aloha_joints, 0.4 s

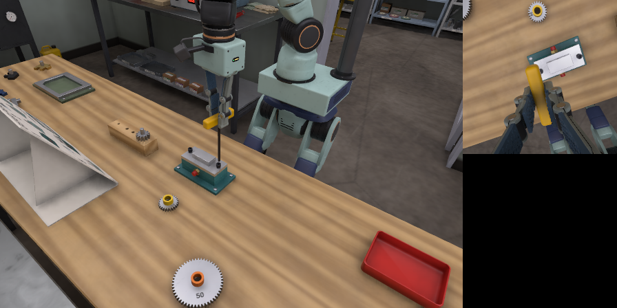R joints 33 26 51 99 -22 66 30, 502 49 217, 1 0 -100, -11 -99 0, 17. Torso joints 370. Base. Camera 964 439 596, -62 -47 -63, -62 78 3
[0.583, 0.448, 0.891, 1.720, -0.376, 1.148, 0.520, 0.12, 0.370, 0.000, 0.000, 0.000]

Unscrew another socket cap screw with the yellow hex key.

[0.513, 0.429, 0.789, 1.731, -0.335, 1.116, 0.985, 0.00, 0.370, 0.000, 0.000, 0.000]
